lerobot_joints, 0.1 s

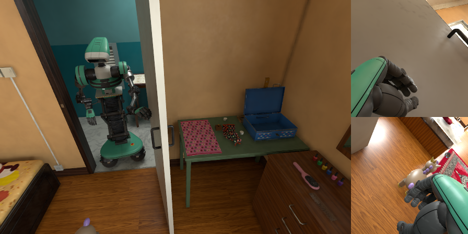R joints -13 19 -15 136 3 -77 17, 360 -146 116, 0 1 -100, 99 14 0, 34, tips 15 22 124, 21 72 125, 4 72 125, -12 72 122, -28 75 109. L joints 62 14 -40 42 -65 -52 99, 794 332 342, 72 55 -43, -34 -25 -90, 6, tips 15 -36 124, 21 -57 126, 4 -58 126, -13 -58 122, -28 -60 109. Torso joints 303. Base. Camera 1949 255 1080, -81 21 -54, 26 96 -3
{"right_j1.pos": -13.5, "right_j2.pos": 18.8, "right_j3.pos": -15.1, "right_j4.pos": 135.6, "right_j5.pos": 3.1, "right_j6.pos": -77.1, "right_j7.pos": 17.3, "right_grip.pos": 36, "right_thumb_x.pos": 15.0, "right_thumb_y.pos": 22.3, "right_thumb_z.pos": 124.5, "right_index_x.pos": 21.0, "right_index_y.pos": 71.8, "right_index_z.pos": 125.5, "right_middle_x.pos": 4.1, "right_middle_y.pos": 71.7, "right_middle_z.pos": 125.4, "right_ring_x.pos": -12.4, "right_ring_y.pos": 72.3, "right_ring_z.pos": 121.7, "right_little_x.pos": -27.7, "right_little_y.pos": 74.6, "right_little_z.pos": 109.2, "left_j1.pos": 62.1, "left_j2.pos": 13.9, "left_j3.pos": -40.1, "left_j4.pos": 42.3, "left_j5.pos": -64.6, "left_j6.pos": -52.0, "left_j7.pos": 98.6, "left_grip.pos": 6, "left_thumb_x.pos": 14.6, "left_thumb_y.pos": -36.3, "left_thumb_z.pos": 124.1, "left_index_x.pos": 21.0, "left_index_y.pos": -56.9, "left_index_z.pos": 125.6, "left_middle_x.pos": 4.1, "left_middle_y.pos": -57.7, "left_middle_z.pos": 125.5, "left_ring_x.pos": -12.8, "left_ring_y.pos": -57.8, "left_ring_z.pos": 121.9, "left_little_x.pos": -27.6, "left_little_y.pos": -60.2, "left_little_z.pos": 109.4, "t1.pos": 302.9, "forward.pos": 0.0, "left.pos": 0.0, "turn_left.pos": 0.0}

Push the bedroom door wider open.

{"right_j1.pos": -13.5, "right_j2.pos": 18.8, "right_j3.pos": -15.1, "right_j4.pos": 135.6, "right_j5.pos": 3.1, "right_j6.pos": -77.1, "right_j7.pos": 17.3, "right_grip.pos": 36, "right_thumb_x.pos": 15.1, "right_thumb_y.pos": 22.0, "right_thumb_z.pos": 124.5, "right_index_x.pos": 20.9, "right_index_y.pos": 71.7, "right_index_z.pos": 125.7, "right_middle_x.pos": 4.1, "right_middle_y.pos": 71.6, "right_middle_z.pos": 125.4, "right_ring_x.pos": -12.5, "right_ring_y.pos": 72.3, "right_ring_z.pos": 121.8, "right_little_x.pos": -27.3, "right_little_y.pos": 74.8, "right_little_z.pos": 109.5, "left_j1.pos": 62.6, "left_j2.pos": 14.0, "left_j3.pos": -40.2, "left_j4.pos": 41.2, "left_j5.pos": -65.0, "left_j6.pos": -51.7, "left_j7.pos": 99.6, "left_grip.pos": 6, "left_thumb_x.pos": 14.6, "left_thumb_y.pos": -36.3, "left_thumb_z.pos": 124.1, "left_index_x.pos": 21.0, "left_index_y.pos": -57.0, "left_index_z.pos": 125.6, "left_middle_x.pos": 4.1, "left_middle_y.pos": -57.7, "left_middle_z.pos": 125.7, "left_ring_x.pos": -12.8, "left_ring_y.pos": -57.9, "left_ring_z.pos": 122.1, "left_little_x.pos": -27.1, "left_little_y.pos": -60.5, "left_little_z.pos": 109.6, "t1.pos": 302.9, "forward.pos": 0.1, "left.pos": 0.1, "turn_left.pos": 0.0}
